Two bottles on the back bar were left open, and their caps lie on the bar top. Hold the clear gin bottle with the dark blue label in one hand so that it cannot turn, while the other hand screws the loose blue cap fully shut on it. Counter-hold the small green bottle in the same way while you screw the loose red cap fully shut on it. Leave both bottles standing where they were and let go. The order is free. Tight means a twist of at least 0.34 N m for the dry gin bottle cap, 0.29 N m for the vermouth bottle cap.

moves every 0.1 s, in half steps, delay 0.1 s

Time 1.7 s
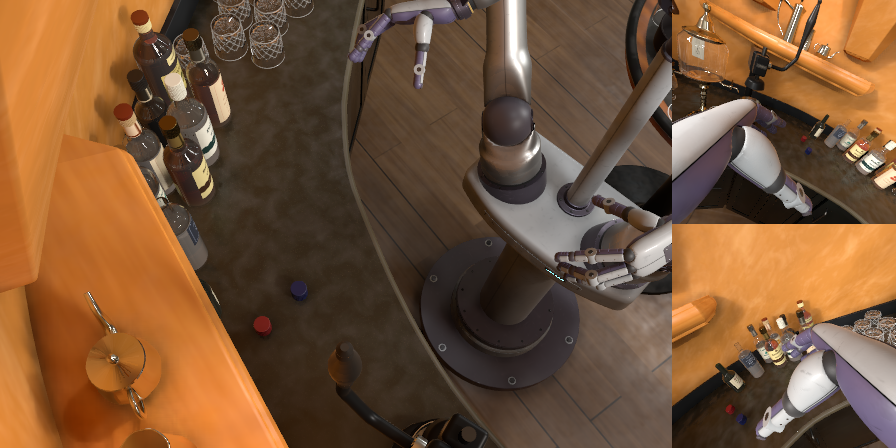C565 R520730437459555427414502550105t516488636i528615637m505616638r482616634 L594730357430553548557501582106t517512636i528385637m505384638r482384634

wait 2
Lr501510502
Lr504541499
Lr506569479
Lr505568459
Lr503541464
hold
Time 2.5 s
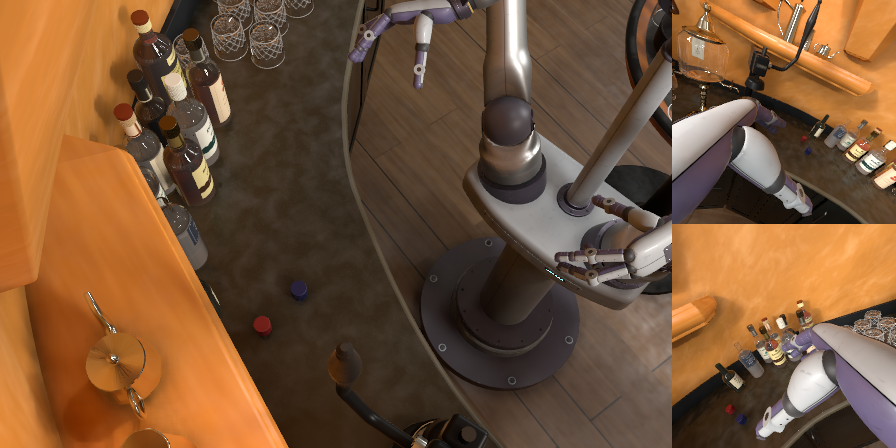C565 R520730437459555427414502550105t516488636i528615637m506616638r482616634 L594730357430553548557501582106t516512636i528385637m505384638r489464601

Lr500505490
Lr500503492
R495504493499502501500 Lr500502493
R491512484497504503500
R482522466496508504500
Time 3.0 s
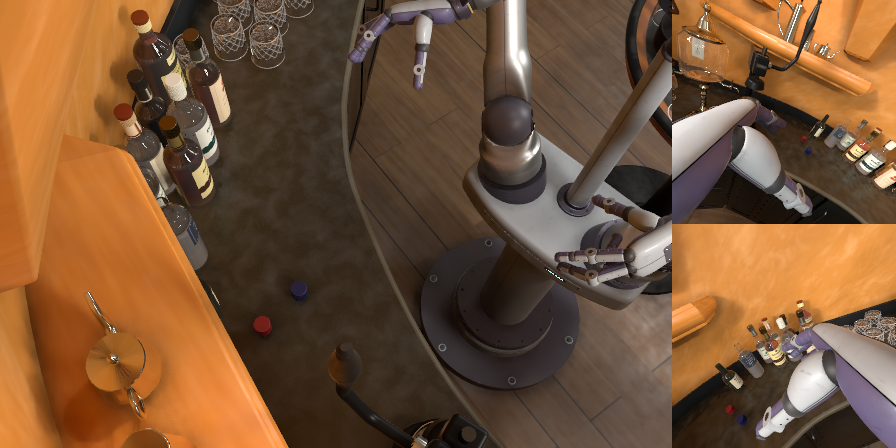C565 R519731435457554428414501552105t516488636i528615637m505616638r482616634 L594730357430553548557501582106t517512636i528385637m505384638r489469589

R475530450495514506500
R464540435495518509500
R458548424492522512500
R453552420491522510500
R447554421491522510500
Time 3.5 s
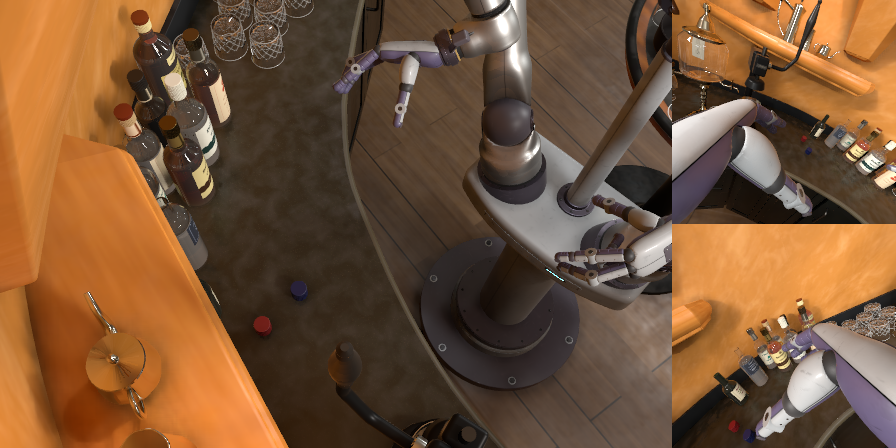C565 R509741420443547432423499564105t516488636i528615637m506616638r482616634 L594730357430553547557501582106t517512636i528385637m506384638r489469589

R441556428491522510500
R436558437492522512500
R429558444492522512500
R425558449491520510500
R421558456492520509500
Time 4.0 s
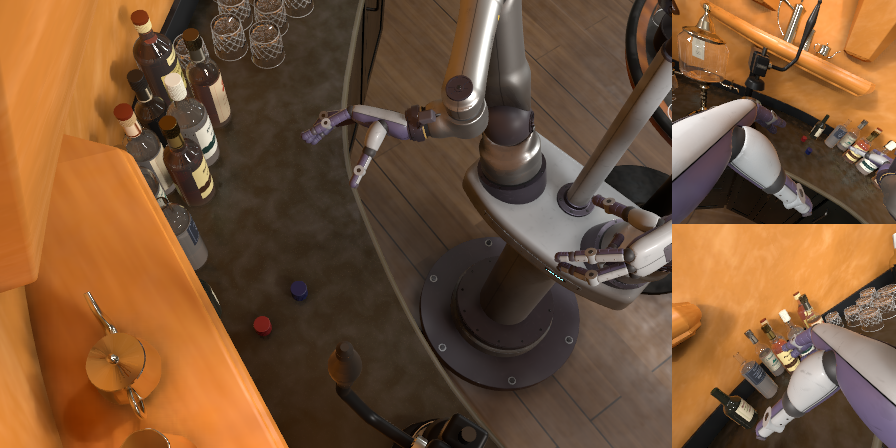C565 R491756402427535442437497578105t516488636i528615637m505616638r482616634 L594730357430553547557502582106t517512636i528385637m505384638r489469589

R419558462492520509500
R416558465493520510500
R415558469493518510500
R411560471492518509500
R411558474493518507500
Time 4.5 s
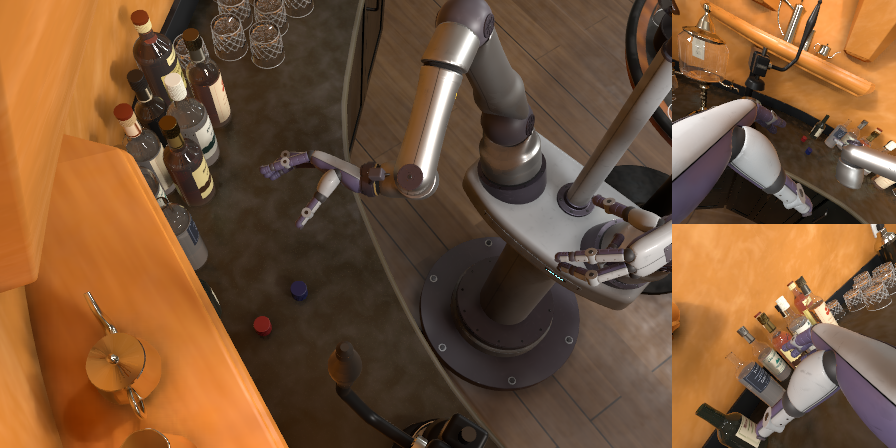C565 R465774391414523454453499588105t516488636i528615637m506616638r482616634 L594730357430553547557502582106t517512636i528385637m506384638r489469589

R412554475495516509500
R410554478496514507500
R413548484496510504500
R420538490
R437528495
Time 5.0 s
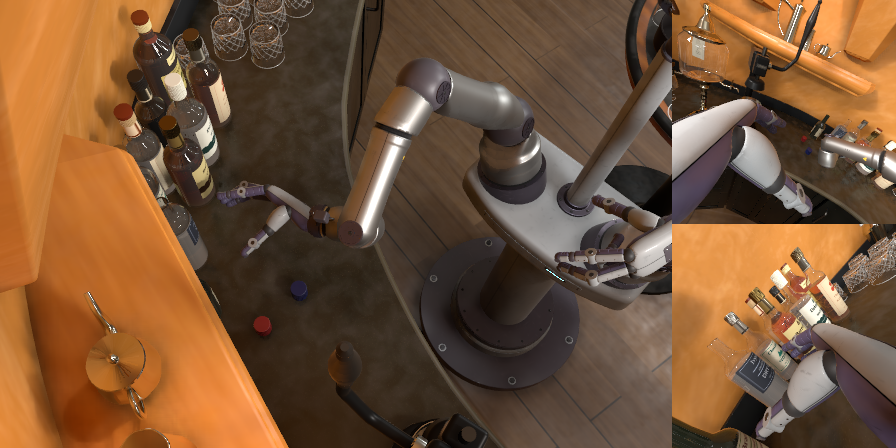C565 R441787386409517462462500592105t516488636i528615637m505616638r482616634 L594730357430553547557501582106t517512636i528385637m505384638r489469589

R456520498
R476508500
R489502501
hold
hold
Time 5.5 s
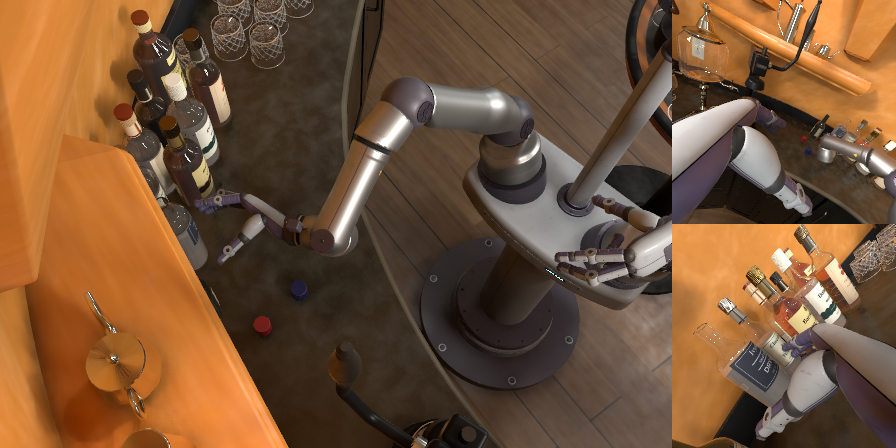C565 R435790386409517462462500592105t516488636i528615637m506616638r482616634 L594730357430553548557501582106t517512636i528385637m505384638r489469589

L497500500
R489500501500504500500t500506501i499494501m500494500r501494500 L487506499499502499500t500494501i499506501m500506500
R473502500500508500500t500511501i499489501m500488500r501488500 L474512499497504497500t500489501i499511501m500512500
R457506500500512500500t500512501i499487500m500488500r501488500 L452520497494506495500t500488501i499512500m500512500
R445506499500512500500t500501500i500498500m500501500r500495500 L433526497493508493500t500488500i499510500m500512500
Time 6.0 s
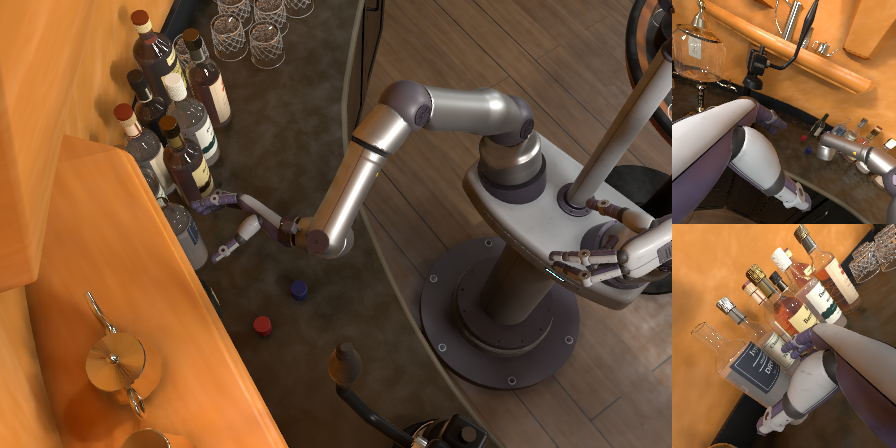C565 R431790386408517466466500594094t517496637i528606639m505607638r483607634 L590732356432555548559502581094t517504637i528394638m505393638r489469589

R440506495t500510501i500496501m500498500r500496500 L415534496491510492500t500489500i499510500m500512500
R447502490500496500500t500502500i500498500m500497500r500498500 L408538495488512492500t500489500i499511500m500512500
R451502486500486500500t500503500i500498500m500495500r500497500 L399542496487514491500t500490500i499510500m500510500
R457500485500480500500t500496499i500499499m500496500 L402542496487512491500t500496500i500503500m500505500
R464500486500480500500t500506500i500498500 L402544496488512492500t500497500i500504500m500503500
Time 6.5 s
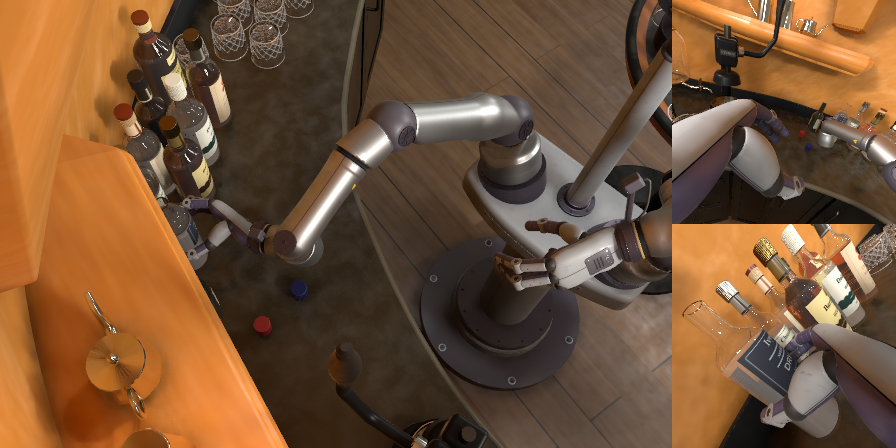C565 R415791383409518462462500592084t517501637i527601638m506602638r484601634 L563744356444567549569505573060t517487637i526410638m505411638r489469589

R474500487500484500500t501521500i499490501m500494500 L404544497488512492500i500502500m500502500
R484500494500490500500t500502500i500499500m500499500 L402548498488510492500t500487499i499508499m500507498r500501496
Rt500495500 L405550501488510492500t500500499i500501500m500501500r500500499
Rt499489499 L405552501488512492500t500501500m500499500r500500501
Rt499494499 L405552501490512493500
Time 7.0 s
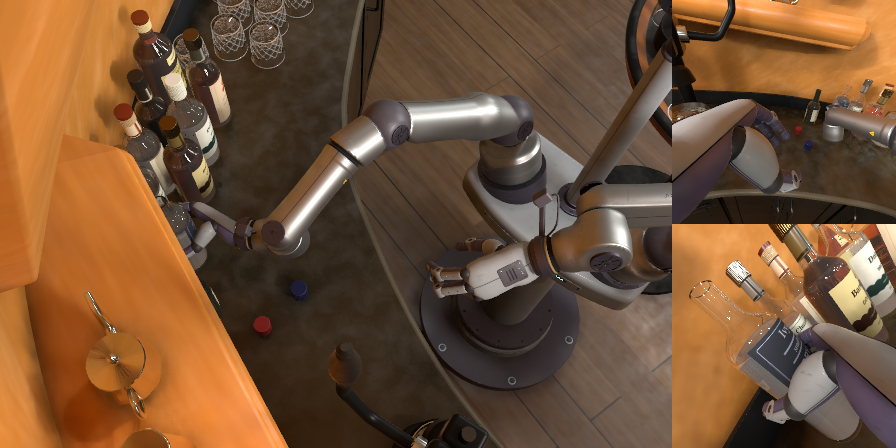C565 R411792381412518455455500589080t517502637i527599638m505600638r484601634 L537758355455576547577506563053t517483636i526413638m505414638r489469587

L409552502490510493500r500500501
L408556504490510493500
Rt500502500 L411554504490510493500
L409556502490508493500
Rt500503501 L410558505490508493500
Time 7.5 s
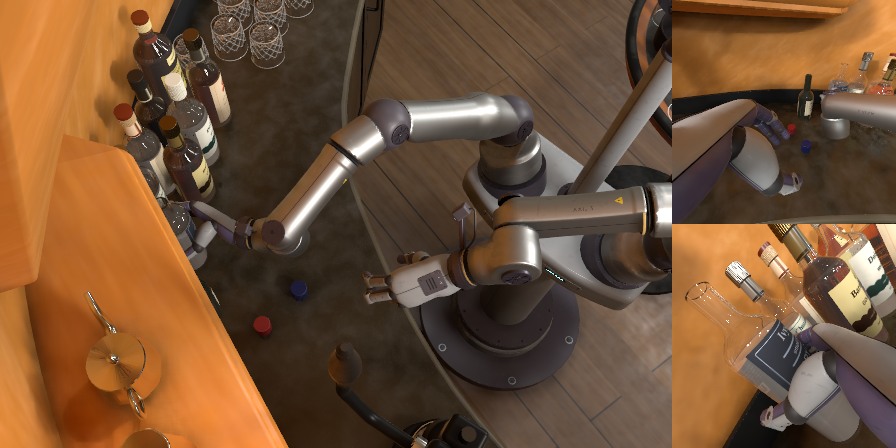C565 R411791381412517455455500589082t516500636i527599638m506600638r484601634 L514772356465583544583506555056t517485637i526412638m506413638r489469588

L408560507490510493500
Rt500501500 L414562506491508495500
L420564506493506496500
Rt500501500 L431564508
L448558507499500499500
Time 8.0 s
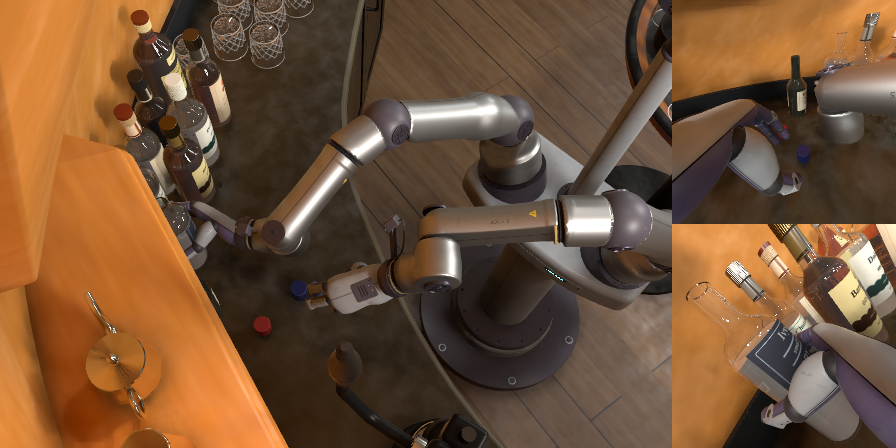C565 R411791381412518455455500589081t516502637i527599638m505600638r484601634 L491789358474588539588505548056t517485637i526412638m505413638r489469588

L462544506500500500500
L475528504
L489512501
hold
hold
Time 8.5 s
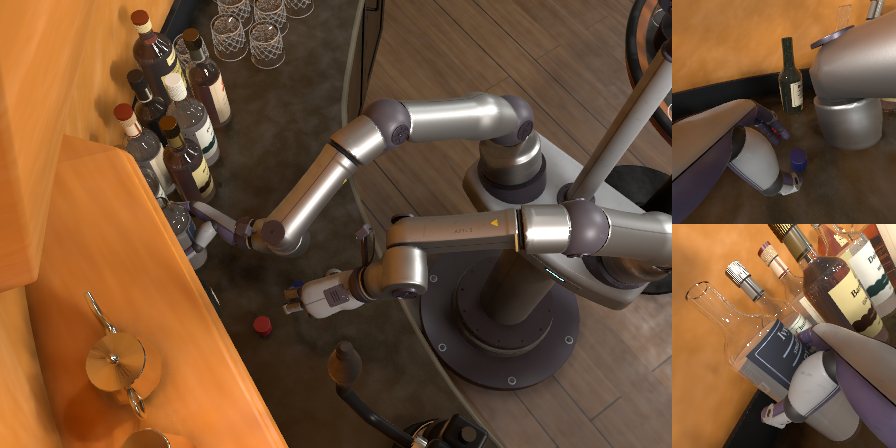C565 R411791381412517455455500589080t516503637i527599638m506600638r484601634 L484798359474588539588505548056t517485637i526412638m506413638r489469588

hold
L493510502t500499500i500501500
L486522504t500490499i500505499m500504499r500500498
L479532505t500497500i500503500m500502500r500499500
L475536507t500493499i500504499m500504499r500500499
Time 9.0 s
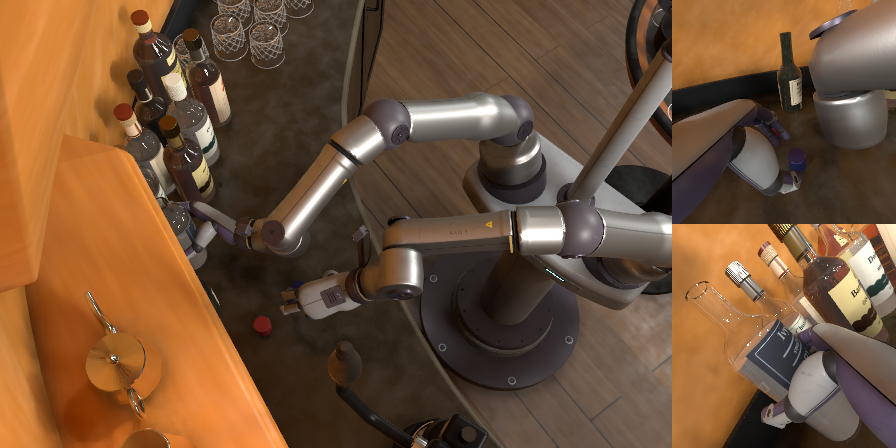C565 R411791381412517455455500589080t516503637i527599638m506600638r484601634 L481803360474588539588505548047t517479637i525416638m506415637r489469588

Rt501501500 L478540510t501483497i499510499m500510498r500501496
L485536511t500502500i500501500m500501501r500500501
L489530512i500497500r500500502
L492524512
hold
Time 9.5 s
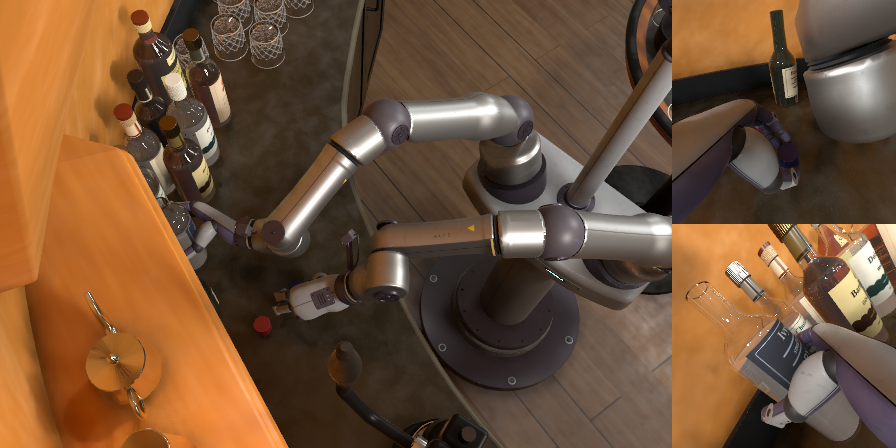C565 R411791381412517455455500589080t517503637i527599638m506600638r484601634 L477811363474588539588505548046t517480636i525417637m506417638r489469588

L499504501
hold
Rt499500500
Ri500499500m500497500r500498500 Lt500497501i500502501m500503500
R500500500500502500500i500496500m500495500r500495500 Lt500495501i500504501m500506500
Rm500495500 L500500500500498500500t500495500i500504500
R499500499500502500500i500496500m500495500r500495500 Lt500494500i499506500m500506500
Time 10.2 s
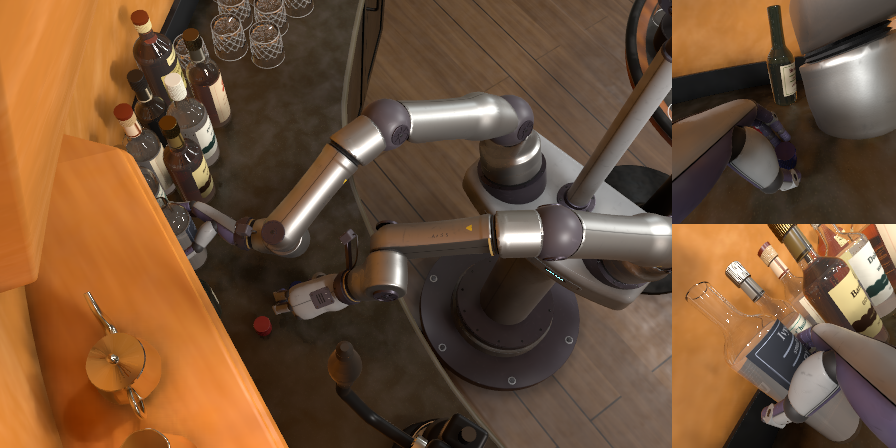C565 R411791381412517456455500590076t516503637i527596638m505596638r484597634 L477811363473588539587505548040t517477637i525419638m505422638r489469588

R500500500500502500500i500496500m500495500r500495500 L500500500500498500500t500494500i499506500m500506500
Ri500496500m500495500r500495500 L500500500500496500500m500506500
R500500500i500496500m500495500r500495500 Lt500495500i499506500m500506500
R499500499i500496500m500495500r500495500 L500500500500498500500t500500499i499506500m500501500
Ri500496500m500495500r500495500 Li499506499m500500499
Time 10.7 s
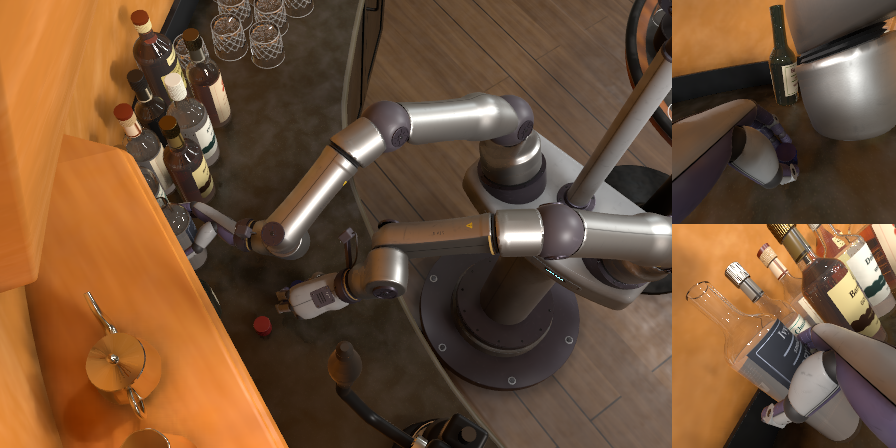C565 R411791381411517457456500590070t516503637i526591638m505589638r485590634 L477811363473588538586505550028t517472638i524427638m506428639r489469588

Ri500495500m500495500r500495500 L500500500500498500500t500491498i500503499m500505498
Ri500495500m500495500r500495500 L503498500t502477495i499508498m500511496r500501496
R497500500i500495500m500495500r500495500 L510490495500498500500t502476494i499509497m500511496r500502495
Ri499495500m500495500r500495500 L519480488t502475493i499512497m500513495r500502495
R499500499i499494500m500495500r500495500 L534464480500498500500t502475492i499513496m500515494r500501495
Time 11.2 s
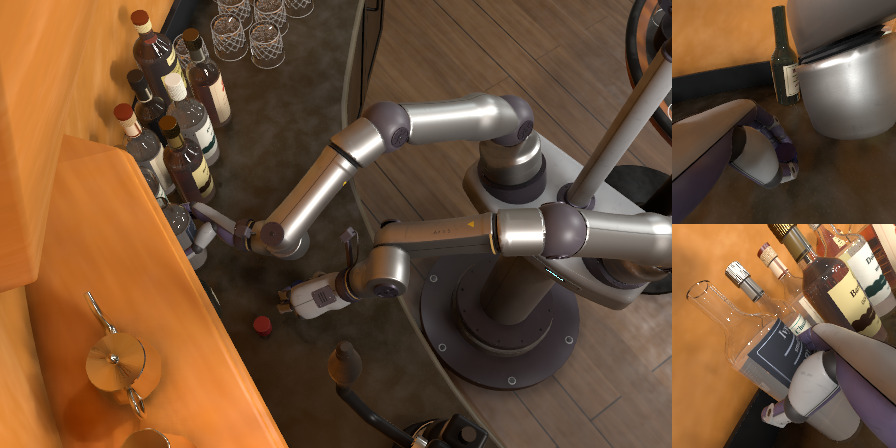C565 R411791381411517457456500590063t516503637i525584638m505581638r485583634 L478810362472588538586505552025t517470637i524429638m505428638r489471584

Ri499494500m500495500r500495500 L548450473499496499500r500501495
Ri499494500m500495500r500495500 L555436469499490499500m500514494r500501495
R499500499i499494500m500495500r500499500 L559428467499482499500r500501495
R499500499i500499500m500495500r500501500 L563418468499476499500t502471490i499514495m500515493r500501495
Rm500495500 L562418470498474496500t502469489i499515495m500516493r500501495
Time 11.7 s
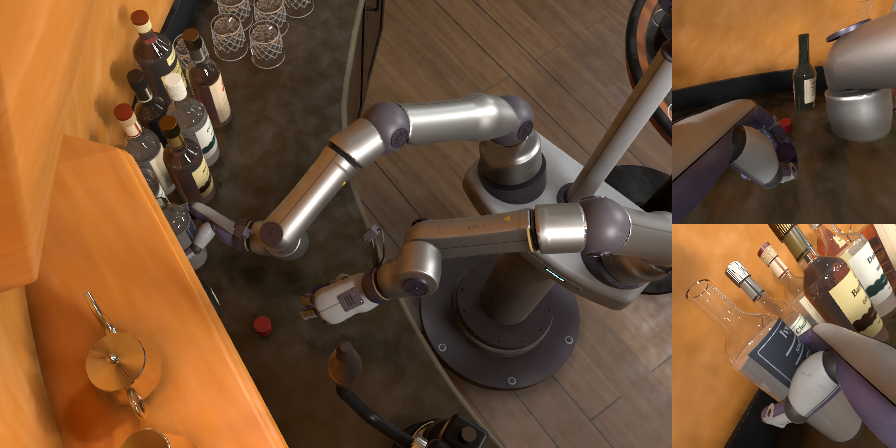C565 R411791381411517457456500590055t516503637i525576639m505573638r486578634 L492794354468589534580505560025t517470637i524429638m506429638r489472577

R499500499m500495500 L562416470498474496500t502466487i499516494m500518492r500500496
R499498499t501502500i500497499m500499499r500499500 L559418470498474496500t503465486i499517494m500519491r500500497
R506490500t501516500i499490497m500497498r500497499 L561418468498472496500r500499497
R517480499t502530498i499483496m500494497r500495499 L562414467497472497500
R541476502500502500500t502537495i498479494m500490496r501493498 L561414468497472497500
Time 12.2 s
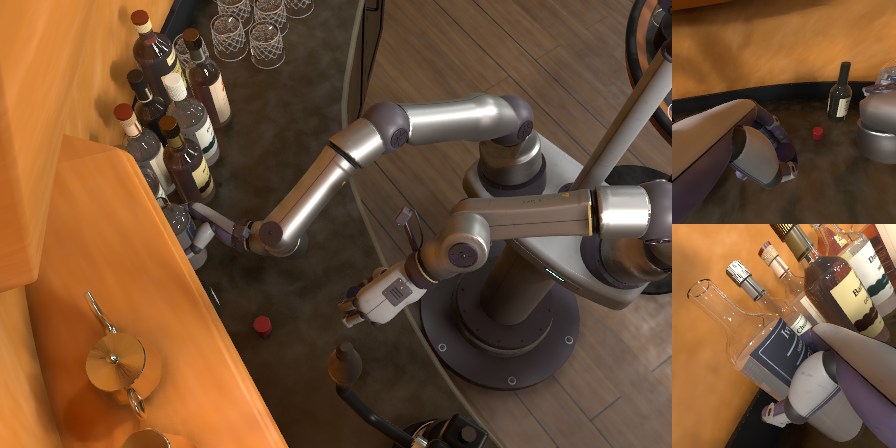C565 R411791381412518457456500590047t516508637i525574637m505570637r486579634 L509770345463590524561505579024t518470637i524429638m506429638r489472571

R563474508t504532495m500489495 L559416470498472496500
R580476510500502500500t504529496r501492498 L561416471498472496500
R591484509 L559416470498474496500
R595488507t504527497 L555424471497476497500
R592492505501498499500 L544438478497480497500
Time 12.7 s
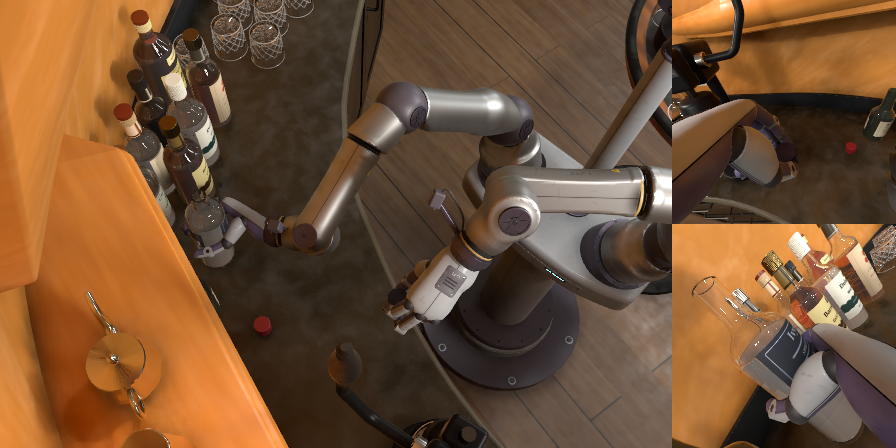C565 R434787382411516457457500590040t515513636i524571637m505568637r486577633 L527746335460591511537505593024t518470637i524429638m506429638r489472570

R595492496501490499500 L533452484498484496500
R594492488500482497500 L522470490500490497500t501466486
R590494481500476497500 L510488495
R586494473501470499500 Lt500473490i499514495m500516493
R576496469501466499500 L499500501t499476492i499512496m500514494
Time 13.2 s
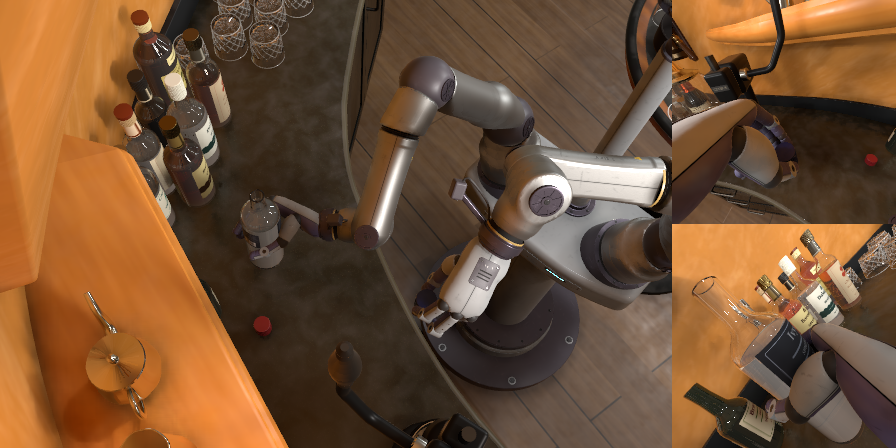C565 R457787378419517444443500582040t515513636i524571637m506568637r486577633 L532738332460591507530505595024t518469637i524430638m506429638r489472570

R568494466500466497500
R563496465500464497500
R563496462501464499500 L500500500500498500500
R563496462501464499500
R560496463501462499500
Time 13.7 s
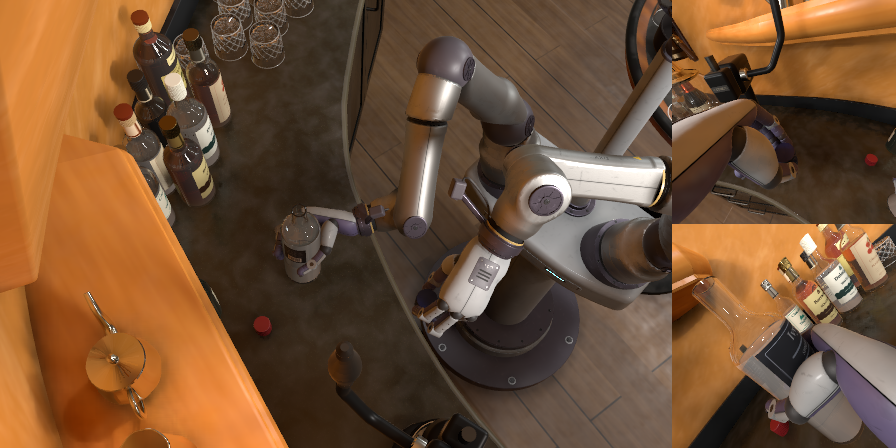C565 R477787367442517421419500559040t516513636i524571637m506568637r486577633 L532738332460592507529505596024t516470637i524430638m506429638r489472570

R562496464501462499500
R559498464501464499500
R560498463501464499500
R557498463501464499500
R560496463501462499500
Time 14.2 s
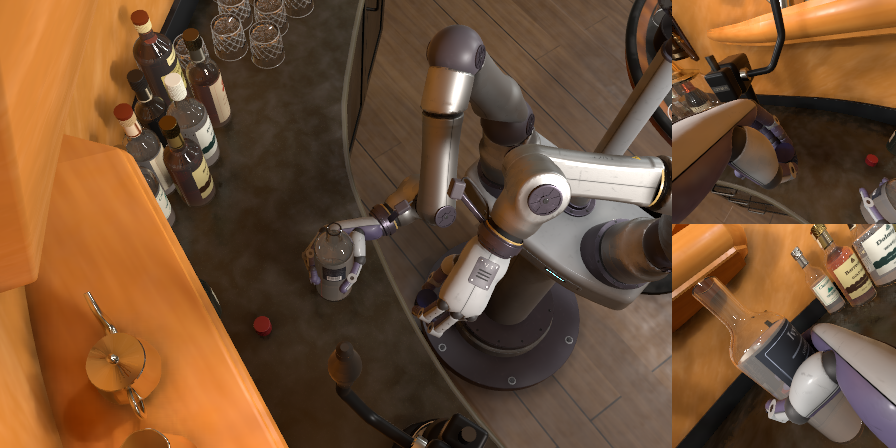C565 R495787356472516405404500528040t516512636i524571637m505568637r486577633 L532738332460592507529505596024t516470637i524430638m505429638r489472570

R557496463501464499500
R559498461503464500500
R560498460503464500500
R556500461501466499500
R550502465501468499500
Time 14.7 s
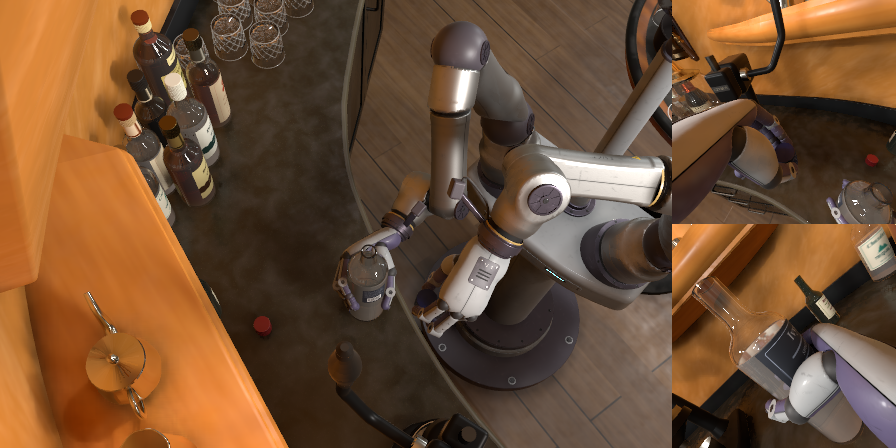C565 R513787345506516401400499494040t516512636i524571637m505568637r486577633 L532738332460592507529505596024t516470637i524430638m505429638r489472570

R540510474503478500500
R526514483503490500500
R515516489
R510514495503498500500t504529497i499484495m500491497
R504510498
